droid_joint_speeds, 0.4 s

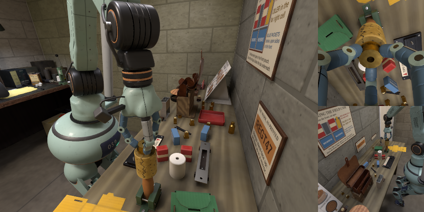R joints 32 7 114 6 52 -166, 340 -211 206, 0 0 -100, -66 75 0, 28, tips 0 -22 146, 18 11 146, -19 11 146. Torso joints 246. Base. Camera 482 -467 430, -33 86 -40, 94 35 -3

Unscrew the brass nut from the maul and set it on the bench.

[0.00, 0.00, 0.00, -0.01, 0.00, 0.89, 0.75, 0.000, -0.029, 0.008, 0.032, 0.023, 0.012, -0.033, 0.016, 0.011, 0.000, 0.000, 0.000, 0.000]
